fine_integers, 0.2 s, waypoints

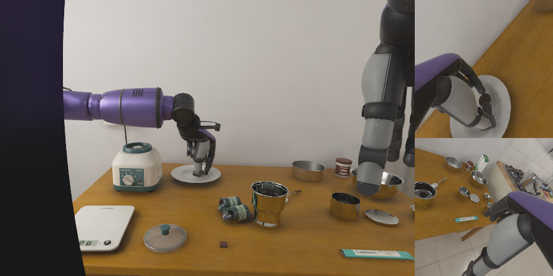R 612 -159 315, 0 0 -100, 100 0 0, 168, tips 26 -19 216, 37 182 218, 7 183 219, -22 184 213, -49 181 180. L 861 515 30, 1 0 -100, -91 -42 -1, 16, tips 29 -52 196, 30 -110 198, 11 -79 110, -18 -75 98, -39 -74 89. Camera 138 -232 439, 68 69 -23, 72 -70 3
61167,-15924,31451,22205,22219,-15,16800,2625,-1854,21618,3685,18238,21830,698,18313,21928,-2189,18383,21280,-4905,18076,18001,86107,51543,2976,-26429,16902,-128,1606,2918,-5225,19603,2987,-11047,19784,1120,-7853,10972,-1756,-7483,9824,-3868,-7373,8889

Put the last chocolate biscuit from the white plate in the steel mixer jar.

61213,-15945,31373,22205,22215,5,16800,2613,-1849,21619,3689,18233,21832,691,18310,21930,-2195,18379,21282,-4909,18071,18004,85209,47385,8050,-26434,16915,-43,37,3021,-6044,19355,3102,-10317,19530,1123,-7857,10960,-1795,-7534,9804,-3794,-7372,8887
